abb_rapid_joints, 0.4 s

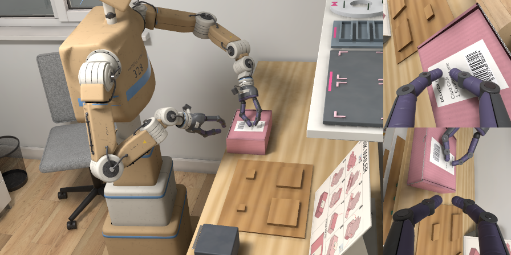R joints -1 28 -36 131 -9 -53 52, 380 -96 148, 72 47 -51, 61 -8 79, 14, tips 0 -16 146, 0 15 147. L joints 74 19 -97 65 -38 14 103, 492 36 87, 12 -65 -75, -79 39 -47, 10, tips 0 12 145, 0 -15 147. Torso joints 554. Base. Camera 580 -1662 1140, -16 83 -53, 99 13 -11
T_ROB_R: MoveAbsJ [-1.3,27.9,-35.9,131.5,-9.1,-53.3,52.3], vmax, fine, tool0;
T_ROB_R: g_MoveTo 13.9;
T_ROB_R: Set_thumb [0.0,-15.8,146.4];
T_ROB_R: Set_index [0.0,14.7,146.9];
T_ROB_L: MoveAbsJ [74.4,18.7,-96.9,65.0,-37.6,14.3,103.4], vmax, fine, tool0;
T_ROB_L: g_MoveTo 9.8;
T_ROB_L: Set_thumb [0.0,11.6,144.7];
T_ROB_L: Set_index [0.0,-14.8,146.8];
Set_torso [553.9];
Set_base [0.0,0.0,0.0];

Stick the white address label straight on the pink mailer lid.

T_ROB_R: MoveAbsJ [-1.5,27.8,-35.9,131.8,-8.7,-53.5,51.9], vmax, fine, tool0;
T_ROB_R: g_MoveTo 14.4;
T_ROB_R: Set_index [0.0,14.8,146.9];
T_ROB_L: MoveAbsJ [73.8,26.1,-93.6,81.6,-39.7,5.9,107.3], vmax, fine, tool0;
T_ROB_L: g_MoveTo 13.9;
T_ROB_L: Set_thumb [0.0,16.0,146.4];
T_ROB_L: Set_index [0.0,-14.5,146.3];
Set_base [0.1,0.0,0.0];
